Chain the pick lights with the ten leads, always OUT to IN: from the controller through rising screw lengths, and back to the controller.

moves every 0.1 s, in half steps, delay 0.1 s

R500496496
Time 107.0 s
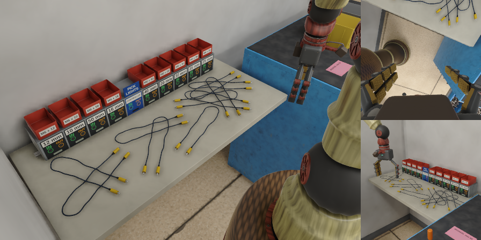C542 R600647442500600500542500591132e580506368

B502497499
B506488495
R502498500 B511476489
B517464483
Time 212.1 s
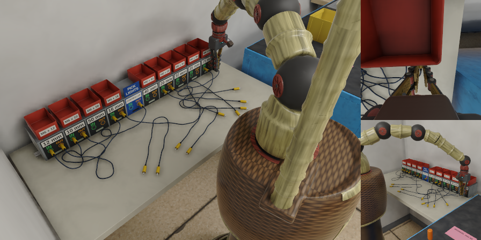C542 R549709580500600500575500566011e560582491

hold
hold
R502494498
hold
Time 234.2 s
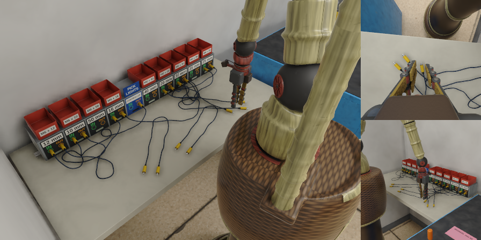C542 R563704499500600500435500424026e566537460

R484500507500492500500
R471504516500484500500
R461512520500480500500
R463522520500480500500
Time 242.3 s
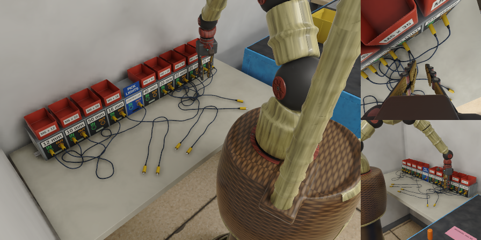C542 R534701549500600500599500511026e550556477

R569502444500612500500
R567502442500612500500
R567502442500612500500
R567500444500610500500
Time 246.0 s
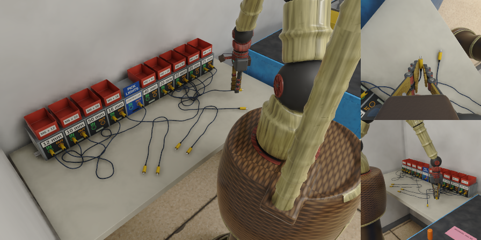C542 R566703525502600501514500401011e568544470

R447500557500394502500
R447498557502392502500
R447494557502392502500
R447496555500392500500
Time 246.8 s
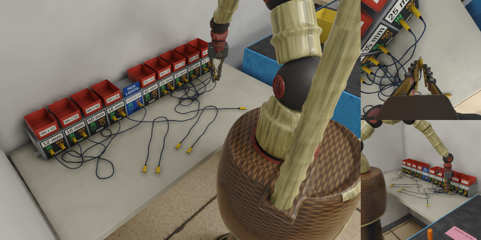C542 R544704550501600500600499508011e556557479

R453512551502424500500
R460518542502446500500
R470516530502468500500
R481510519502482502500
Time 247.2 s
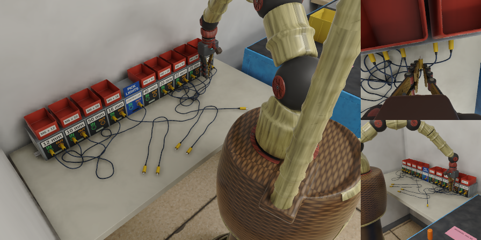C542 R534707561500600499580500560011e551568484

R492502506
R500498500
hold
hold
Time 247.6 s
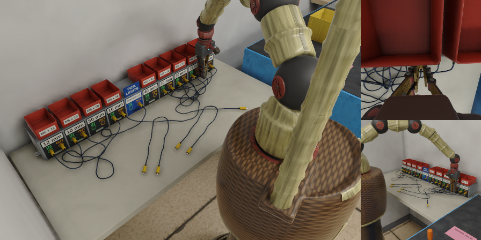C542 R532709564500600500575500566011e550571485

hold
hold
hold
R500496498
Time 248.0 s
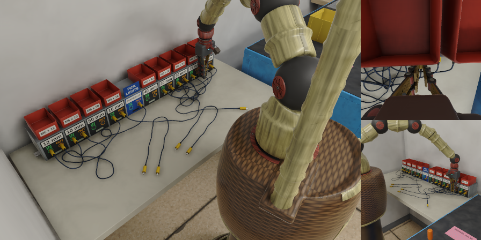C542 R532709564500600500575500566011e550571485

hold
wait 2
R496494502500496500500
R492494506500494500500
R490494509
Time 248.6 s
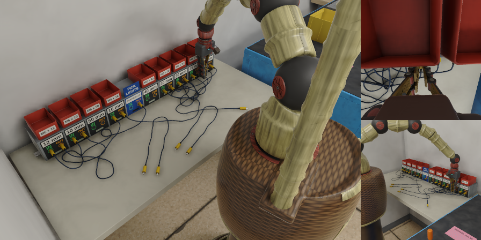C542 R531709565500600500574500567011e550572485

R492496506
R492494506
R490492507504500502500
R489492511
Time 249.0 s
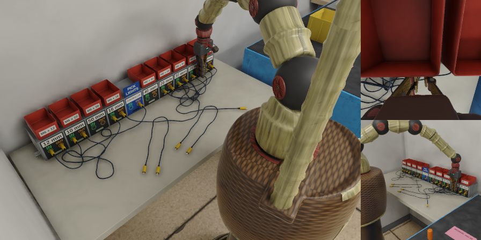C542 R530708566500600499573501568011e549574486

R489490513
R489490515504500502500
R489488515
R489488515506500504500
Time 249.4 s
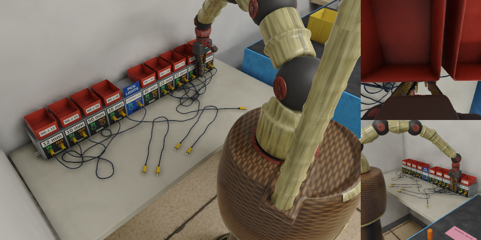C542 R529709568500600500573500568011e548575486

R487486517
hold
hold
R494490508504500502515
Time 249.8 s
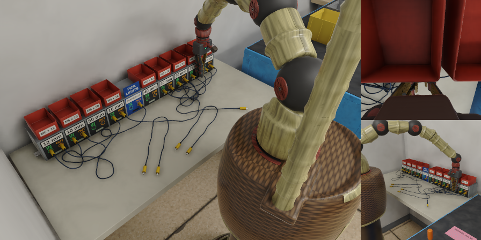C542 R529709568499600500573500568011e548576486

R500494500502500500500
R502494498500500500500
hold
hold
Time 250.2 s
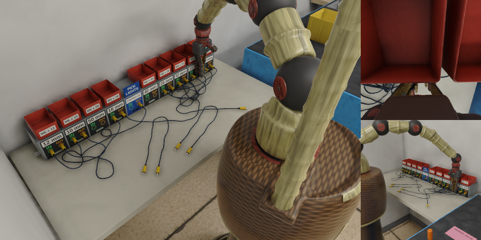C542 R529709568500600500573500568011e548575486

hold
hold
R502494494
hold
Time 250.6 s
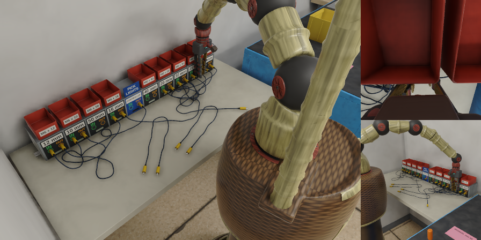C542 R528708568500600500573500568026e548574486

hold
hold
R505478490
R515458479500506500500
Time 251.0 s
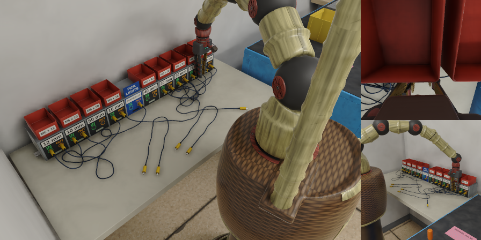C542 R529708568500600500573500568026e548575486

R526450466502522500500
R535460450500542500500
R544480433500566500500
R552494423498586500500
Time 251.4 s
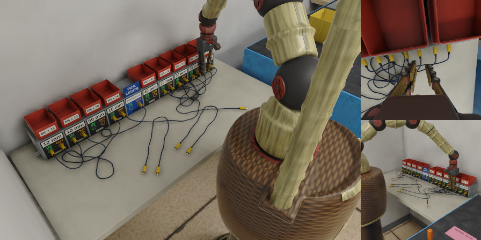C542 R534700560500600501586500552026e551563482

R559504412498600500500
R561502410498604500500
R561502406498606500500
R561502408500606500500
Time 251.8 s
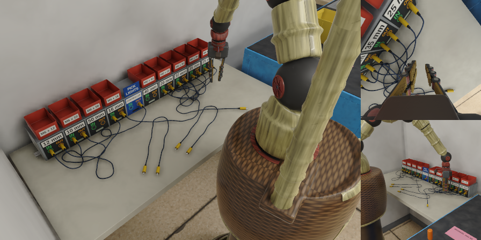C542 R546701543500600501599500484026e557552476

R561502408500608500500
R561502408498608500500
R561502408498606500500
R559502410498604500500
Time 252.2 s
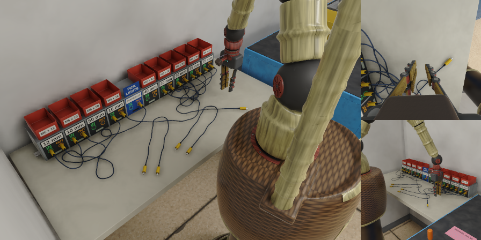C542 R559702524500600501560501420026e563544470

R553502419498594500500
R546502431498580500500
R533500450500558500500
R522498465500538500500
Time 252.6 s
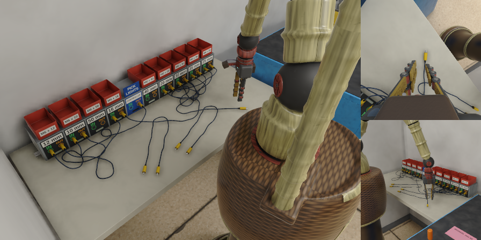C542 R569703509500600500501500400026e570539464

R509498481498520498500
hold
R500498498
hold
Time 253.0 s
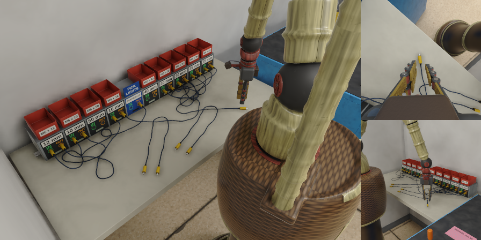C542 R571704506500600500488500401026e572539463

R502498498
R500510498502494500500
R500528498502490500500
R498548498500488500500
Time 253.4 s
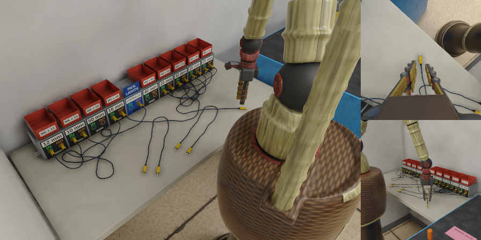C542 R571705506500600500490500400026e572539464

R498556498500490500474
R500546498
R500528498
hold
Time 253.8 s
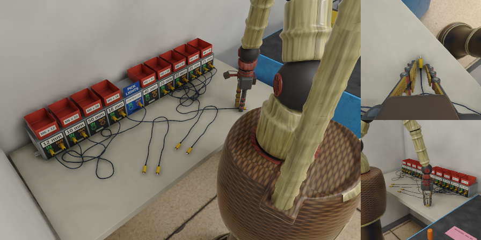C542 R571716506500600499496499400026e571548469

R500500496
hold
hold
hold
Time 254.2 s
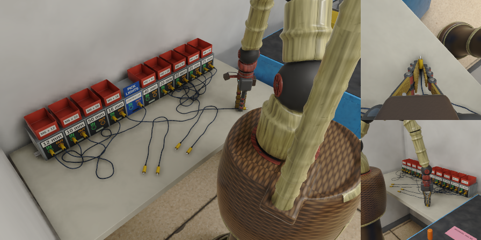C542 R571717506500600500496500400012e571549469

hold
hold
R502478498500490500500
R500456498500478500500
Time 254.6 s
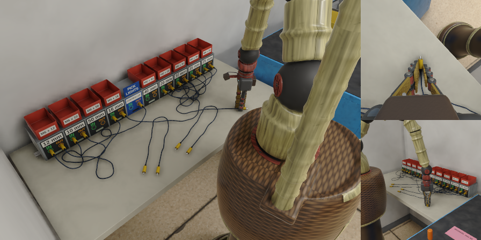C542 R571717506500600500496500400011e571549469

R492434498500466500500
R478428495500456500500
R448444495500446500500
R417470493498440500500
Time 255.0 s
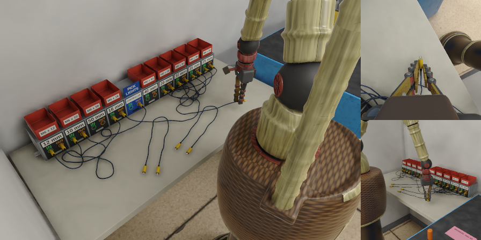C542 R568704506500600501523501403011e570540464

R389490494498432500500
R376496495500426502500
R367498494500422502500
R367498494500422502500
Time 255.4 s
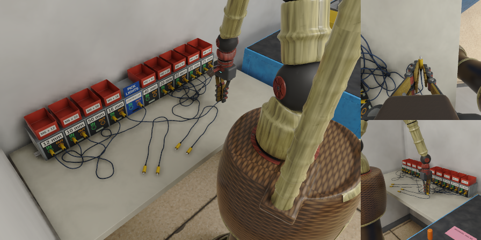C542 R545703505501600500567499425011e556538462

R369498491500422502500
R369498491500422502500
R367498492500422502500
R367498494498422502500
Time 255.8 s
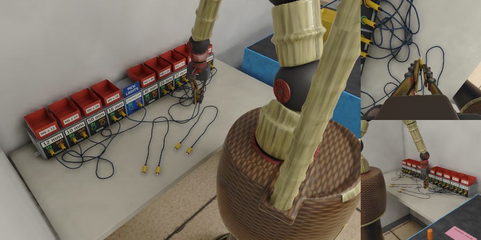C542 R518703504501600500596499473011e540541459

R367498494498422502500
R367500494500422502500
R372500495500424504500
R382504501500428502500
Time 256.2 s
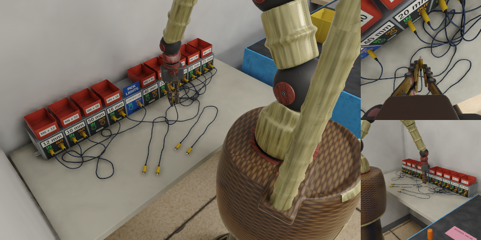C542 R490704503501600500596499528011e524545456

R405512515500440502500
R429520526500456502500
R458520528500472504500
R479512521500484502500
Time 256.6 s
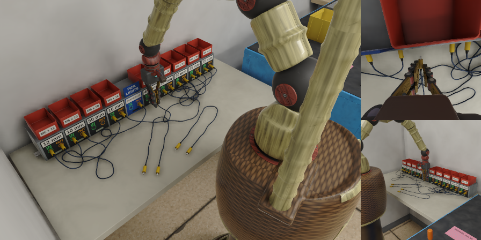C542 R471707507501600500578499563011e513554456

R495504510
R500498502
R502498498502500502500
hold
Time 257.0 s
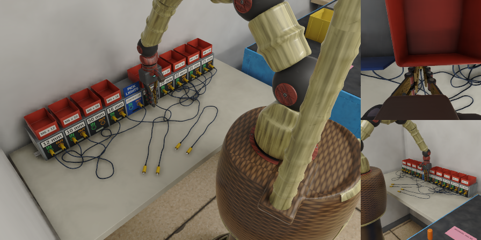C542 R470709509500600500575500566011e512557458

R500496498500500500500
hold
hold
R498496502500498498500
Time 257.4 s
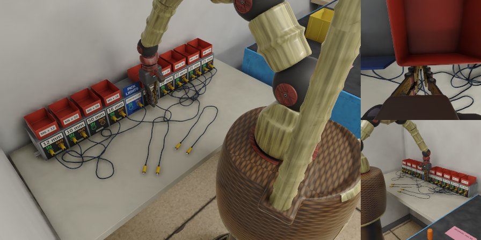C542 R470709509500600500575500566011e512557458

R492494506498494498500
R491496511
R491496511
R494496508
